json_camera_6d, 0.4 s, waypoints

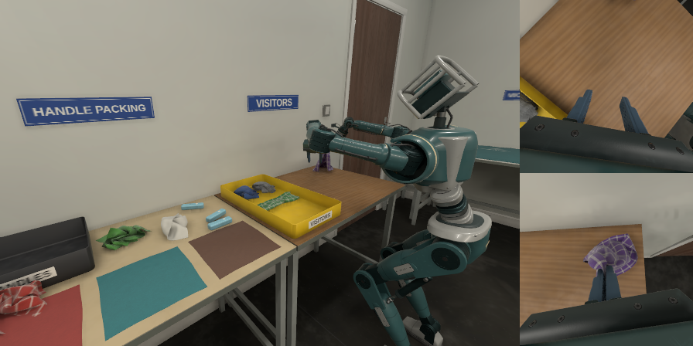R 493 -170 1617, -36 74 57, 65 -24 72, 3. L 302 -69 1285, 17 78 61, 92 9 -37, 50. Base. Camera 1287, -2 -95 -30
{"right": {"position": [0.493, -0.170, 1.617], "rotation": [-0.669, -0.633, 0.388, 0.648, -0.242, 0.722], "gripper": 0.003}, "left": {"position": [0.302, -0.069, 1.285], "rotation": [0.344, -0.625, 0.701, 0.923, 0.089, -0.373], "gripper": 0.050}, "base": [0.000, 0.000, 0.000]}

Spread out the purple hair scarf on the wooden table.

{"right": {"position": [0.483, -0.225, 1.569], "rotation": [-0.726, -0.643, 0.245, 0.512, -0.266, 0.817], "gripper": 0.005}, "left": {"position": [0.302, -0.070, 1.285], "rotation": [0.344, -0.625, 0.701, 0.923, 0.089, -0.373], "gripper": 0.050}, "base": [0.000, 0.000, 0.000]}
